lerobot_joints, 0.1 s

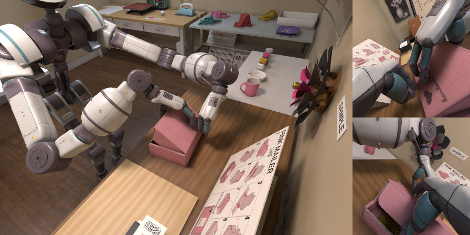R joints 80 25 -51 111 33 -88 40, 745 22 118, 8 3 -100, 94 32 8, 114, tips 22 -10 153, 30 125 154, 6 124 154. L joints 91 22 -46 65 85 -85 -45, 861 59 93, -11 -5 -99, -19 98 -3, 0, tips 21 -51 152, 30 -66 155, 6 -63 154. Torso joints 435. Base. Camera 1099 -491 698, -42 61 -67, 85 53 -6
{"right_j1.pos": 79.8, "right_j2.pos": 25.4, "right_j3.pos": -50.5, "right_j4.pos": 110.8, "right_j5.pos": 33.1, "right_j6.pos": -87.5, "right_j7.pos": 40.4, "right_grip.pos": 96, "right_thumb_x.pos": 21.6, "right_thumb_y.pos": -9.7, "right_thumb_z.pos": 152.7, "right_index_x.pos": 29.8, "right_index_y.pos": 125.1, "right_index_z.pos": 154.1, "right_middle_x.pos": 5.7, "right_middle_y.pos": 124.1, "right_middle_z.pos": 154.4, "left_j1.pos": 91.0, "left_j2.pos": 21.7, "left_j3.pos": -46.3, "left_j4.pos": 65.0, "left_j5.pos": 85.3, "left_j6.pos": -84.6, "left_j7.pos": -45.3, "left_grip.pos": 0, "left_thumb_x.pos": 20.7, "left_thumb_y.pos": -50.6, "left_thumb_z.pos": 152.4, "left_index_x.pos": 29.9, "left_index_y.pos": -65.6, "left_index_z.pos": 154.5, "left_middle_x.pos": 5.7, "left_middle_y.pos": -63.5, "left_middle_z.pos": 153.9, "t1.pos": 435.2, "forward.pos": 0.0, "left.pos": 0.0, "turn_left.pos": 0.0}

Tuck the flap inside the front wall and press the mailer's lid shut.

{"right_j1.pos": 80.0, "right_j2.pos": 25.2, "right_j3.pos": -50.7, "right_j4.pos": 110.2, "right_j5.pos": 33.7, "right_j6.pos": -88.0, "right_j7.pos": 40.1, "right_grip.pos": 84, "right_thumb_x.pos": 20.3, "right_thumb_y.pos": -8.2, "right_thumb_z.pos": 153.3, "right_index_x.pos": 29.8, "right_index_y.pos": 121.5, "right_index_z.pos": 155.1, "right_middle_x.pos": 5.7, "right_middle_y.pos": 123.6, "right_middle_z.pos": 154.5, "left_j1.pos": 87.8, "left_j2.pos": 26.2, "left_j3.pos": -41.3, "left_j4.pos": 71.7, "left_j5.pos": 88.7, "left_j6.pos": -82.3, "left_j7.pos": -47.0, "left_grip.pos": 0, "left_thumb_x.pos": 20.9, "left_thumb_y.pos": -52.7, "left_thumb_z.pos": 152.0, "left_index_x.pos": 29.6, "left_index_y.pos": -62.3, "left_index_z.pos": 153.9, "left_middle_x.pos": 5.8, "left_middle_y.pos": -62.8, "left_middle_z.pos": 154.3, "t1.pos": 435.1, "forward.pos": 0.0, "left.pos": 0.1, "turn_left.pos": 0.0}
